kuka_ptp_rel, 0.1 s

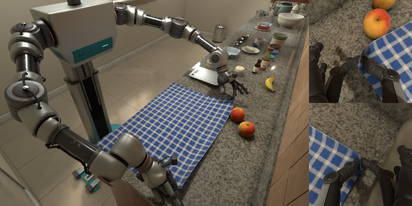R joints 79 32 -101 45 -72 30 -127, 843 -280 975, 62 24 -74, 57 -79 22, 0, tips 0 -8 146, 23 78 145, 0 8 148, -23 78 145. L joints 76 38 -95 46 -75 33 -130, 833 336 976, 63 -22 -75, -55 -80 -22, 0, tips 0 8 143, 23 -78 145, 0 -3 148, -23 -78 145. Torso joints 790. Base. Camera 935 -512 1569, -46 60 -65, 79 61 0

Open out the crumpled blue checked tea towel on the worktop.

R: PTP_REL {A1 -1.69, A2 -2.04, A3 1.71, A4 -4.17, A5 1.91, A6 0.34, A7 -3.85}
L: PTP_REL {A1 -1.42, A2 -1.83, A3 1.41, A4 -3.64, A5 1.69, A6 0.11, A7 -3.37}
L: GRIP(0.1)
